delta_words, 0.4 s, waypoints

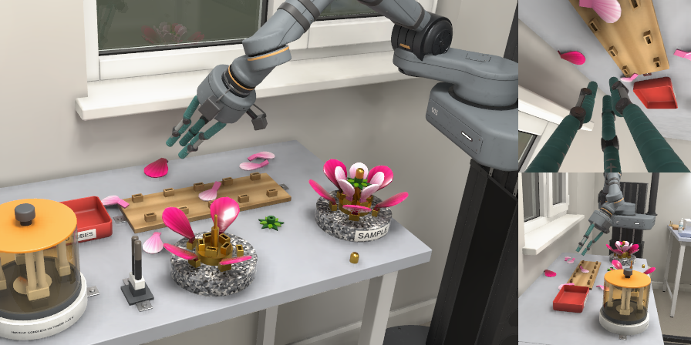R -117 605 1234, -53 80 26, 47 54 -70, 24. Base. Camera 746, 3 47 88, 100 -7 0

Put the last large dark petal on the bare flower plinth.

R left 54 down 50 away 96 tipnear 13 cw 17 tipleft 15 B500500500
